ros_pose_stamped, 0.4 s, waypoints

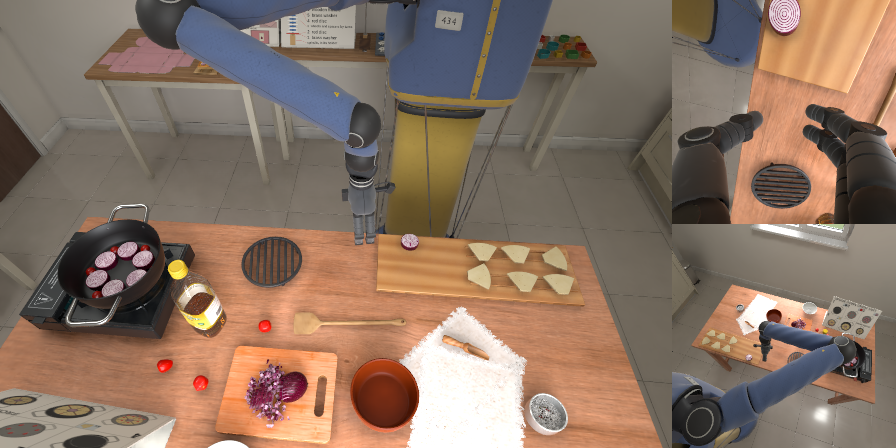R 533 -220 127, -2 2 -100, 96 27 -2, 55, tips 0 -40 177, 15 38 178, -15 38 178. Base. Camera 1222 -150 970, -63 -13 -77, -17 98 -3
pose: {position: {x: 0.5334, y: -0.2203, z: 0.1270}, orientation: {x: -0.605, y: -0.796, z: -0.002, w: 0.016}}
gripper: {position: 0.0547}
thumb: {thumb_x: 0.0000, thumb_y: -0.0396, thumb_z: 0.1768}
index: {index_x: 0.0152, index_y: 0.0376, index_z: 0.1782}
middle: {middle_x: -0.0152, middle_y: 0.0375, middle_z: 0.1782}
base: {forward: 0.0000, left: 0.0000, turn_left: 0.000}

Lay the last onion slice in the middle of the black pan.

pose: {position: {x: 0.4813, y: -0.0753, z: 0.0907}, orientation: {x: -0.490, y: -0.872, z: -0.004, w: -0.005}}
thumb: {thumb_x: 0.0000, thumb_y: -0.0395, thumb_z: 0.1769}
index: {index_x: 0.0152, index_y: 0.0378, index_z: 0.1782}
middle: {middle_x: -0.0152, middle_y: 0.0374, middle_z: 0.1782}
